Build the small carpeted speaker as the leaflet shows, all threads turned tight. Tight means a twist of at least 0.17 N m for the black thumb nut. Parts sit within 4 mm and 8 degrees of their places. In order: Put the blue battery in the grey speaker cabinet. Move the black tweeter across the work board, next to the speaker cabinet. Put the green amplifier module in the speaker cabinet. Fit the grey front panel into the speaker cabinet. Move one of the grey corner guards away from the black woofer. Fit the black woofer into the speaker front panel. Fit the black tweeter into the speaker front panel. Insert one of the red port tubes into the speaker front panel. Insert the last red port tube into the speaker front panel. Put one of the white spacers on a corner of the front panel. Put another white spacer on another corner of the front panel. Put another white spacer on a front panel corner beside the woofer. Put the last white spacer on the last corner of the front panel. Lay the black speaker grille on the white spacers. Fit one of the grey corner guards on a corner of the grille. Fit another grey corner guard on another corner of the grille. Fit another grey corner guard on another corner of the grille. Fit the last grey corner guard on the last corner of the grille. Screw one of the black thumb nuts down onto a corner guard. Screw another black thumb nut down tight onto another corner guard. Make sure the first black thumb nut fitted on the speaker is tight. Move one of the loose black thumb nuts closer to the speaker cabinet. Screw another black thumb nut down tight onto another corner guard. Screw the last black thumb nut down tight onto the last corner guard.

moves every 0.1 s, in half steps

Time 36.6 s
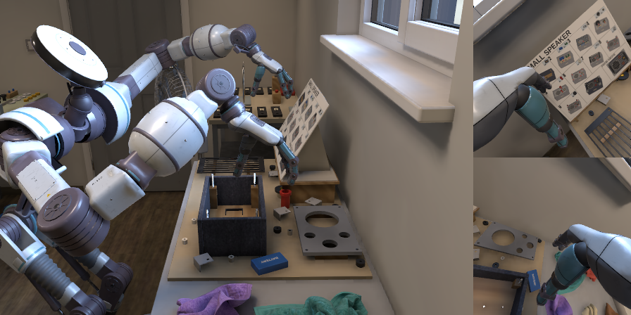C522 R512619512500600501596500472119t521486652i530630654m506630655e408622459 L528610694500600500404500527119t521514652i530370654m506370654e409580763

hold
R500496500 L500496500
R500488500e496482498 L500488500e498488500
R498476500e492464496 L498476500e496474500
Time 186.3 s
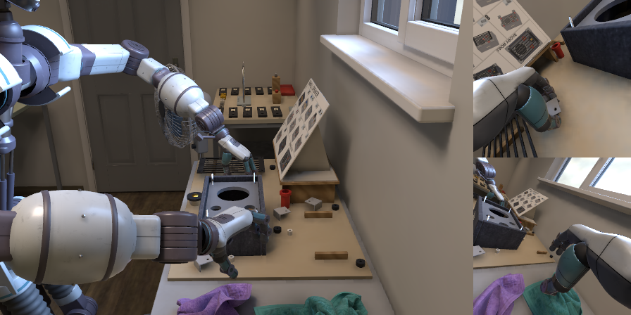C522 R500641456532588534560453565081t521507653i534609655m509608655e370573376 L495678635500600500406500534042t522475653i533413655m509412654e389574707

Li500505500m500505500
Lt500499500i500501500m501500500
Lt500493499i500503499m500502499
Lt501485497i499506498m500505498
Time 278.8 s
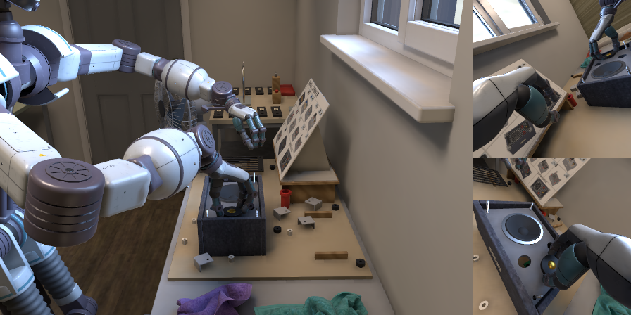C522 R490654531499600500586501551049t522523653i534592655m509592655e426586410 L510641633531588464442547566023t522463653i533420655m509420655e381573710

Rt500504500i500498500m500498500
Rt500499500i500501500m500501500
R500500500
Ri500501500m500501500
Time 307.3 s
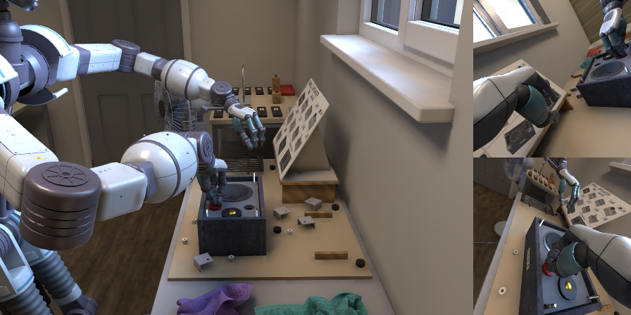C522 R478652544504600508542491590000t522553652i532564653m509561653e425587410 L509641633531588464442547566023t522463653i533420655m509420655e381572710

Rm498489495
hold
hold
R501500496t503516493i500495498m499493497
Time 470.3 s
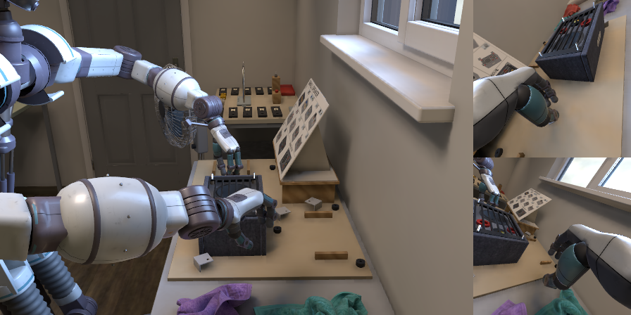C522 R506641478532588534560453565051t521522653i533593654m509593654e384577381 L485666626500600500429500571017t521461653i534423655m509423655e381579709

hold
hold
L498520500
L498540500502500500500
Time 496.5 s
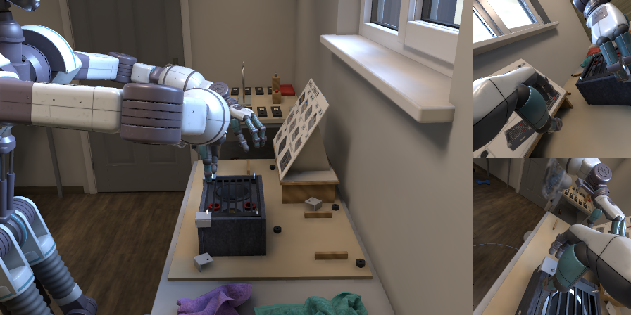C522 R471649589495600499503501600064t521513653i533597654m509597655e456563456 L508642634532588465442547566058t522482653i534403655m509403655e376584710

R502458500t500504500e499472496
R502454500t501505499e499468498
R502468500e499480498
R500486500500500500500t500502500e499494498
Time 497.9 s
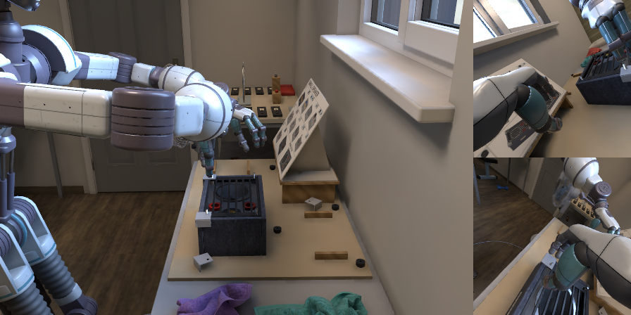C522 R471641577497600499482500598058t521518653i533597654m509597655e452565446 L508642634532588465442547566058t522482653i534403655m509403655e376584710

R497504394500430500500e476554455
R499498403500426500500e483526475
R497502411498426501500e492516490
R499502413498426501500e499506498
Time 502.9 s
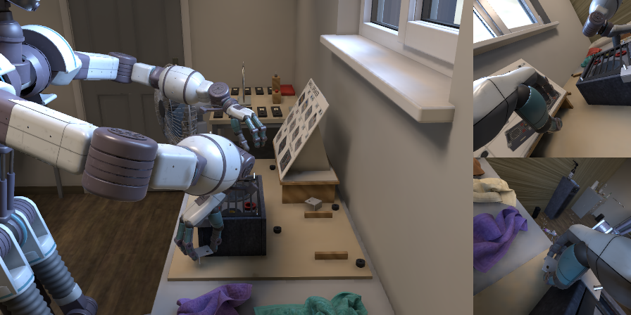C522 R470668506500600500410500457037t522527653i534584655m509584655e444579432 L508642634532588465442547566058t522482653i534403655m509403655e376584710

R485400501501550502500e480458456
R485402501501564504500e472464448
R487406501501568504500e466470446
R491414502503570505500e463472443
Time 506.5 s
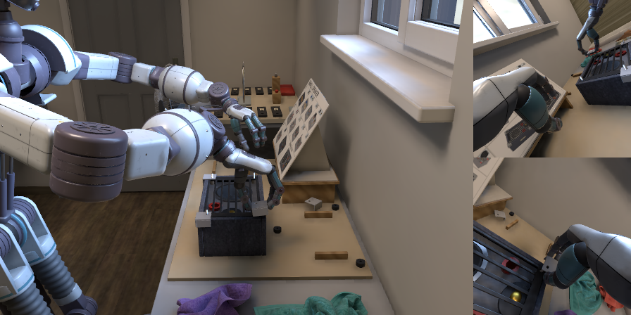C522 R510644522512599494599488500037t522527653i534584655m509584655e436571418 L508642634532588465442547566058t522482653i534403655m509403655e376584710

R501518504505498503500
R500518502505498503500
R502510499
R503508497
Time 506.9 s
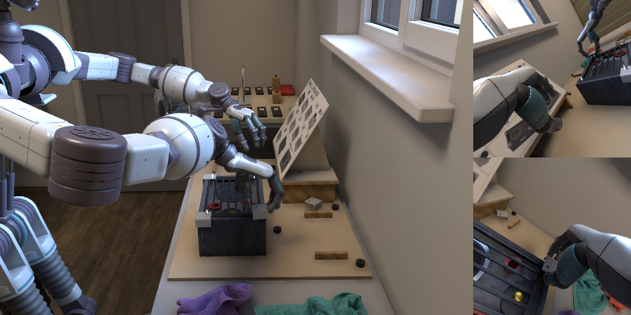C522 R511647522510599496599490501037t522527653i534584655m509584655e435573418 L508642634532588465442547566058t522482653i534403655m509403655e376584710

hold
R500504498
R500504498
R500504498
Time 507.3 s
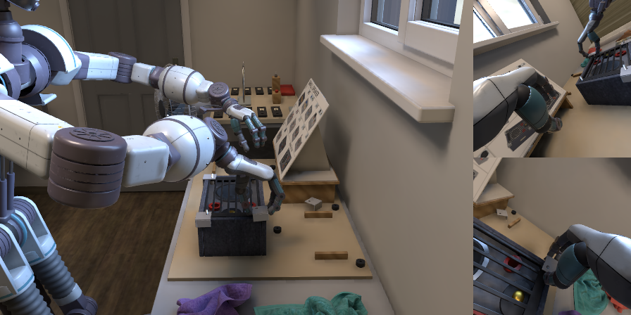C522 R511648522510599496599490501037t522527653i534584655m509584655e435574418 L508642634532588465442547566058t522482653i534403655m509403655e376584710

R502504500
hold
hold
hold
R500502500500502498500
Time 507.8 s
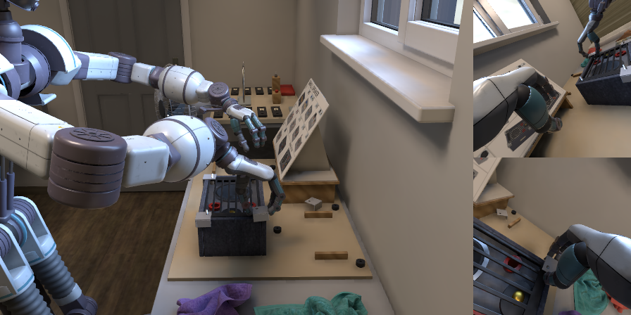C522 R511648522510599497599490501037t521527653i534584655m509584655e435574418 L508642634532588465442547566058t522482653i534403655m509403655e376584710

R500502500502502499500
R502506499505502503500
R504508499508500508500
R504510499507500512500
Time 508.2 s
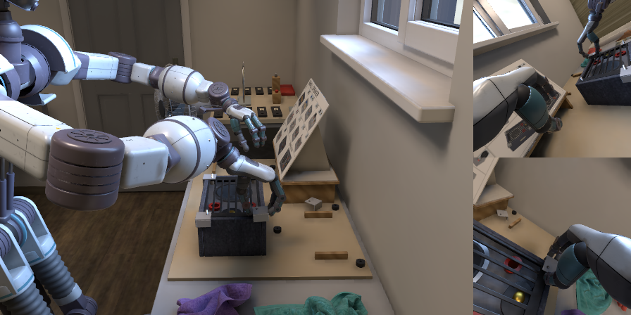C522 R511649522506600501600494500037t521527653i534584655m509584655e434574417 L508642634532588465442547566058t522482653i534403655m509403655e376584710

R504512499507500512500
Re500496498
hold
R500508500
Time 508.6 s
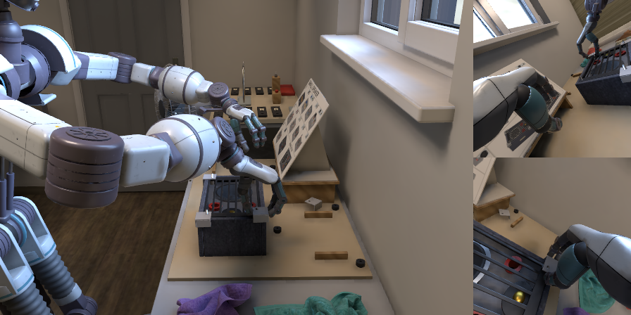C522 R511649522502600503600498500037t520527653i534584655m509584655e434573417 L508642634532588465442547566058t522482653i534403655m509403655e376584710

hold
Rt502515497i499493498m500493498
R500506500t501505499i500498499m500498499
R500502500t500499500i500501500m500501500
hold
R500500500t500499500i500501500
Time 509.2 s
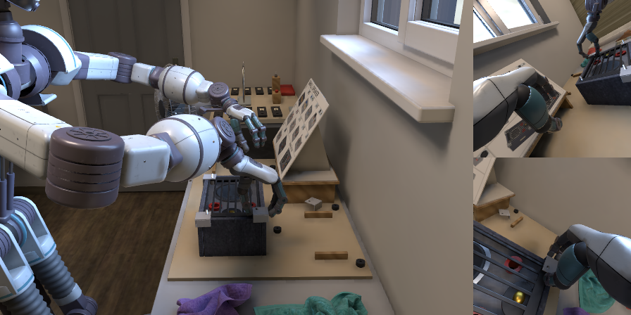C522 R511649522502600503600498500040t520525653i534585655m509586655e434573417 L508642634532588465442547566058t522482653i534403655m509403655e376584710

R500486500i500501500m500501500
R500470498t500497500i500503500m500503500
R500456498t501494500i500508500m500509500
R499456498t501491500i500511500m500511500
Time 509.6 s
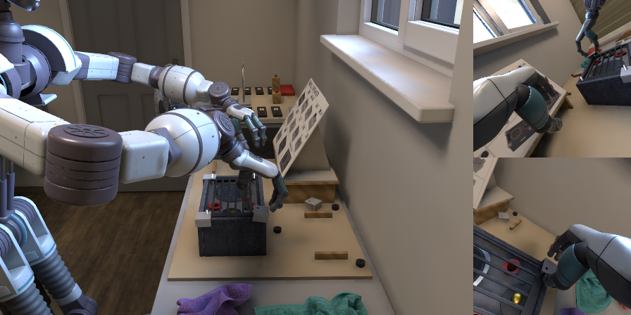C522 R511644522502600503600498500047t520522653i534589655m509590655e434571416 L508642634532588465442547566058t522482653i534403655m509403655e376584710

R498470500t501495500i500508500m500508500
R500486500t500499500
hold
hold
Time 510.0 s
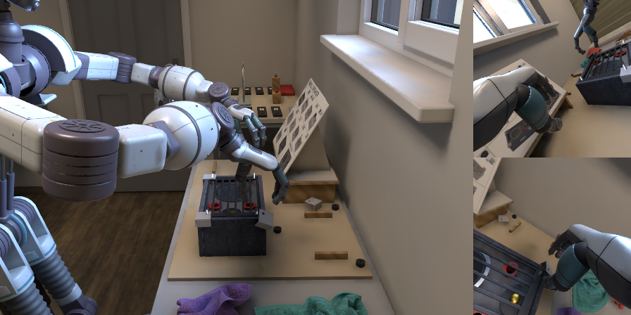C522 R511640521502600503600498500059t521518653i534597655m509598655e434569416 L508642634532588465442547566058t522482653i534403655m509403655e376584710

Rt500501500
hold
hold
hold
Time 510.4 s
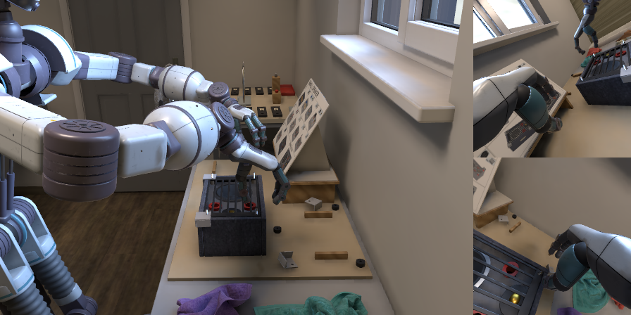C522 R511640521502600503600498500058t521518653i534597655m509598655e434569416 L508642634532588465442547566058t522482653i534403655m509403655e376584710

hold
R498502501
Re502494500
hold
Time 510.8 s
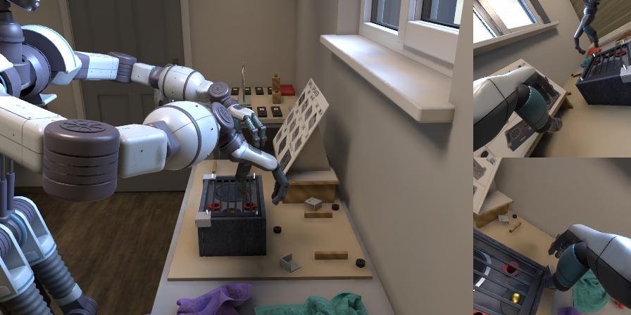C522 R511640522502600503600498500058t521519653i534597655m509598655e434569416 L508642634532588465442547566058t522482653i534403655m509403655e376584710

hold
hold
R516522477506490500500t500504500i500496500m500496500
R532546454512476501500t500507500i500493500m500492500
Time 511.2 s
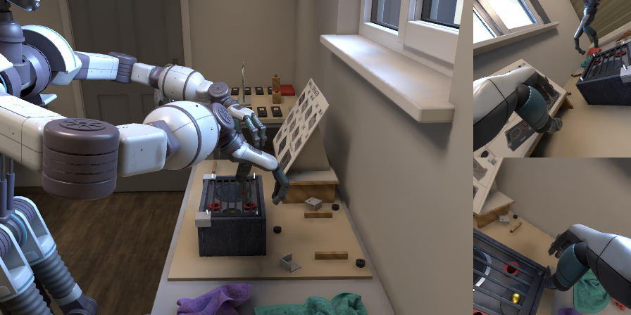C522 R512641521502600504600497502057t521519653i534596655m509597655e433569414 L508642634532588465442547566058t522482653i534403655m509403655e375584710

R540562440519464505500t500510500i500490500m500490500
R543562436525456506500t500511500i500489500m500489500e455512456
R542560440525456506500t500510500i500489500m500489500e470494470
R537548450521464505500t500509500i500489500m500489500e488494489
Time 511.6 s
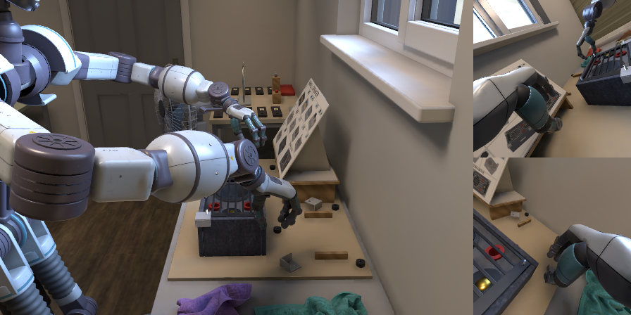C522 R520654509494598518595500531032t521531653i534583655m509583655e425572406 L508642633532588465442547566058t522482653i534403655m509403655e376584710

R534540461517470506500t500509500i500494500m500494500e500508500
R534536463515474506500t500499500i500498500m500498500e502530507
R530540462513474507500t500503499i499496499m500496499e501558513
R530538462511476507500t500501500i500498500m500498500
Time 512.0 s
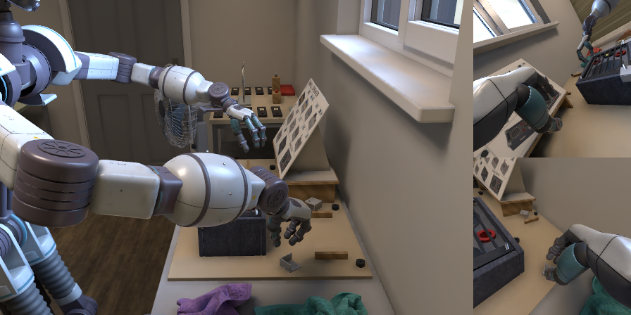C522 R525661502486596526588500548021t521536653i534577655m509577655e425578408 L508642634532588465442547566058t522482653i534403655m509403655e375584710

R525538465509480506500t500504500
R516526477505488505500t500499500
R508510492t500505499i500497499m499497499
R502500500500498500500t500502501i500500499m500500499
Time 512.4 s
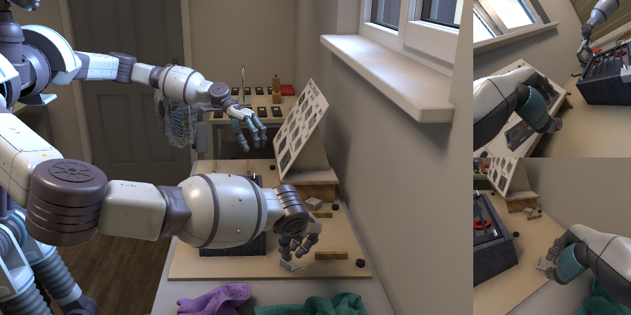C522 R530667497479593529581500558015t521539653i534575655m509575655e426586411 L508642634532588465442547566058t522482653i534403655m509403655e376584710

Rt500502501i500501500
hold
hold
hold
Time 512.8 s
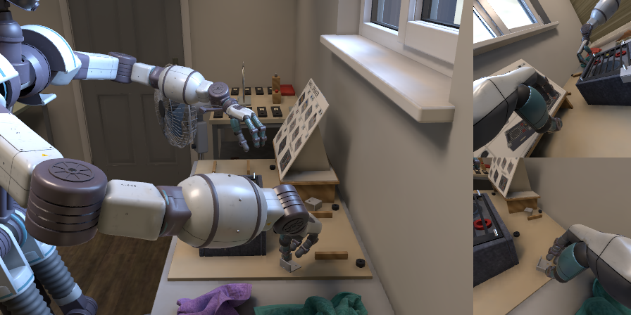C522 R530667497479593529581500559014t521541654i534576655m509575654e426586411 L508642634532588465442547566058t522482653i534403655m509403655e376584710

hold
R499514504
R496526509500498498500
R495534511
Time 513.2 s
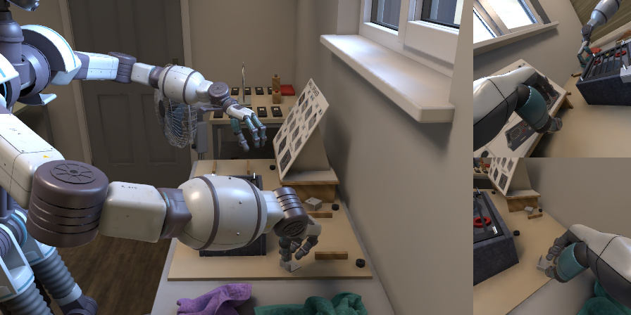C522 R529670497479593529581500559014t521541654i534576655m509575654e427588412 L508642634532588465442547566058t522482653i534403655m509403655e376584710

R496528509
R496524507
R494522507
R494520507e503504505
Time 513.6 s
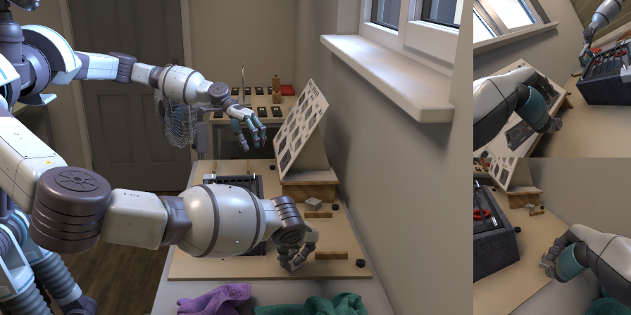C522 R529675499479593529581500559014t521541654i534576655m509575654e427591413 L508642634532588465442547566058t522482653i534403655m509403655e376584710

R496518507
R499510504
R498508501
hold
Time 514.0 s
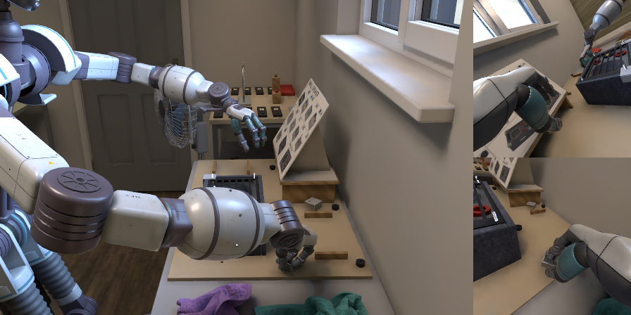C522 R528678500479593529581500559014t521541654i534576655m509575654e427591414 L508642634532588465442547566058t522482653i534403655m509403655e376584710

Rm500500501
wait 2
Rt500505499i500496500m500497500
Rt500507500i500495500m500495500
Ri500494500m500495500
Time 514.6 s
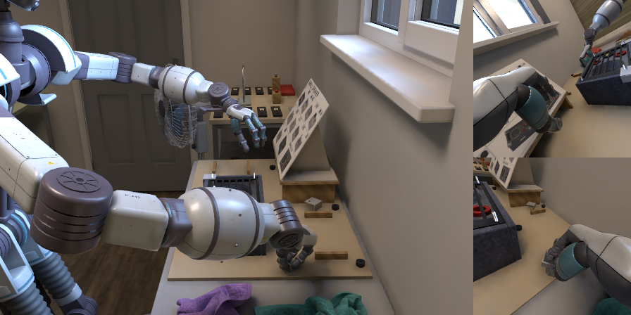C522 R528677500479593529581500559006t521545654i534572655m509572654e427591414 L508642634532588465442547566058t522482653i534403655m509403655e376584710

Rt500499500i500494500m500495500
Rt500499499i500494500m500495500
Ri500495499m500495500
Rt500505499i499498499m499500500
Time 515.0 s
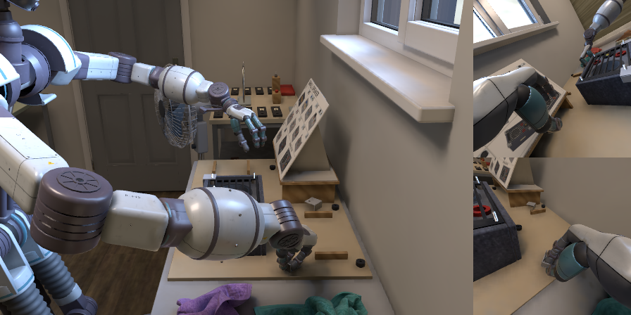C522 R528678500479593529581500559002t521544653i534566655m509566654e427591414 L508642634532588465442547566058t522482653i534403655m509403655e376584710

Rt501511497i499497498m499499498
Rt501516496i499496498m499497498
Ri499495498m500496498
Rt501509498i499496499m500497499
hold
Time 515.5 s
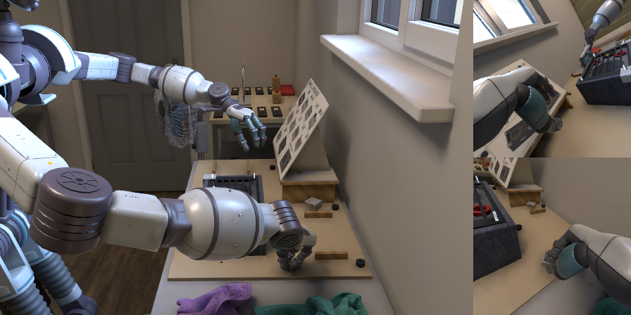C522 R528678500479593529581500559000t521548653i534567655m509567654e427591414 L508642634532588465442547566058t522482653i534403655m509403655e376584710

hold
R500472500
R501444502499498496500
R512434517495488480500t501509497i499495498
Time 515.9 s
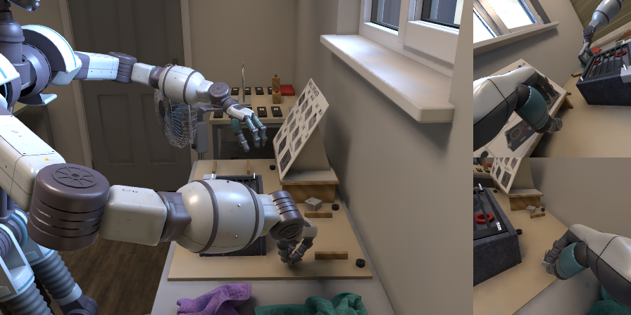C522 R529670500482594528580498560000t521548653i534567655m509567654e426589412 L508642634532588465442547566058t522482653i534403655m509403655e376584710

R520448534490478465500e508476500
R528466546485472451500e511484505
R533476549483470444500e509494506
R529488550483468442500e508506510
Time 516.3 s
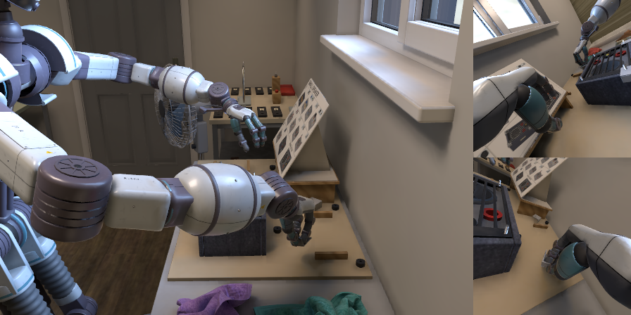C522 R536664509512598516561480576000t521548653i534566654m509568654e428585413 L508642634532588465442547566058t522482653i534403655m509403655e376584710

R528492546483468442500t501511497m499495498e506512510
R527494542482466440500t501512496i498494498m499495497e503516511
R525500541481466442500t501513496m499494497e503522513
R525502539481468442500e504526516
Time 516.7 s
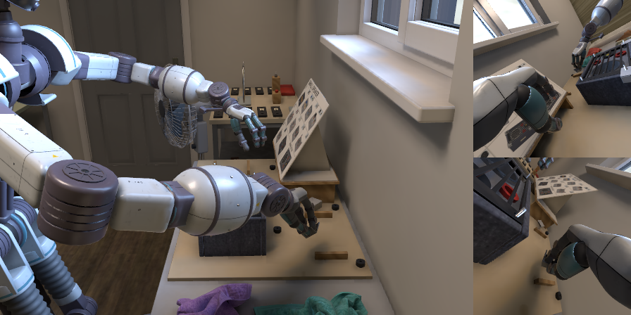C522 R543662518549586511530471591000t521548653i533567655m508567654e429588415 L508642634532588465442547566058t522482653i534403655m509403655e376584710

R525506539481468444500e502538517
R524508537482472448500e495562519
R525508533483474452500e484586525
R523512532484476455500e475608535
